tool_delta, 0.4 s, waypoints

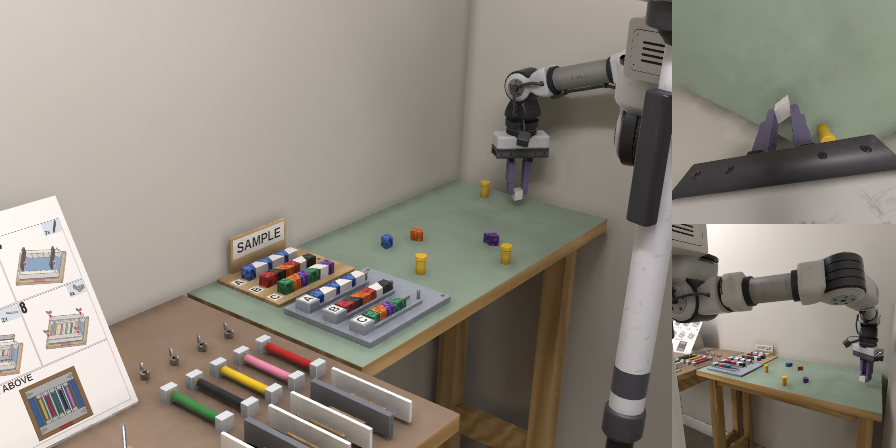R 396 660 1927, 1 100 0, -100 1 -10, 19. Base. Camera 701, 0 36 93, 100 -1 0

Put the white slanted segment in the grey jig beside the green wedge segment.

R558538468501501511494 B500500500
